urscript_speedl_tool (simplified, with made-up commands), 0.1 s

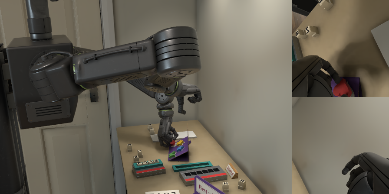R 139 355 1057, 29 93 23, 74 -37 56, 40, tips 13 3 97, 13 76 98, 5 37 62, -9 34 56, -18 33 50. L 88 585 1269, 56 83 -1, 67 -45 59, 13, tips 15 -22 91, 15 -56 92, 5 -37 53, -9 -35 47, -19 -35 43. Base. Camera 1408, -1 28 96, 100 4 0

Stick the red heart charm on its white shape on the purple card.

right: speedl(in_tool([0.000, 0.000, 0.000, 0.00, 0.00, 0.00]), a=5)
right: rq_move(129)
right: set_thumb([0.000, 0.000, 0.000])
right: set_index([0.000, 0.000, 0.000])
right: set_middle([0.000, 0.000, 0.000])
right: set_ring([0.000, 0.000, 0.000])
right: set_little([0.000, 0.000, 0.000])
left: speedl(in_tool([0.002, -0.001, 0.024, 0.00, 0.00, 0.00]), a=5)
left: rq_move(255)
left: set_thumb([0.000, 0.000, 0.000])
left: set_index([0.000, 0.000, 0.000])
left: set_middle([0.000, 0.000, 0.000])
left: set_ring([0.000, 0.000, 0.000])
left: set_little([0.000, 0.000, 0.000])
set_base([0.000, 0.000, 0.00])
